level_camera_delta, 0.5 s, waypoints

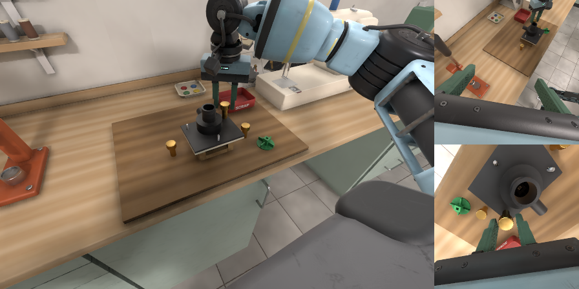R 20 278 440, 0 100 0, -99 0 14, 33. L -386 30 126, 39 67 63, 76 16 -63, 110. Base. Head -29 45. Camera 1304, 0 70 71, 100 0 0

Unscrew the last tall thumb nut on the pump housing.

R500499500500628500500 L500500500 B500500500
